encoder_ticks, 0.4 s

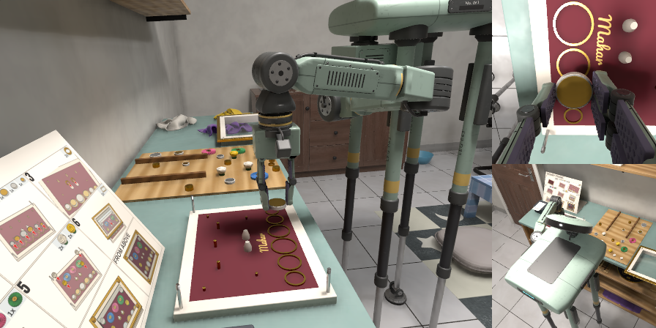R joints -105 102 80 94 -103 -99 98, 517 431 92, 0 0 -100, 100 -1 0, 37. Torso joints 573. Base. Camera 618 1007 383, -7 -93 -35, -99 9 -5
857,3210,2954,3122,873,921,3168,37,573,0,0,2048

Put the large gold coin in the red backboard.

845,3182,2991,3137,907,957,3176,31,571,0,0,2048
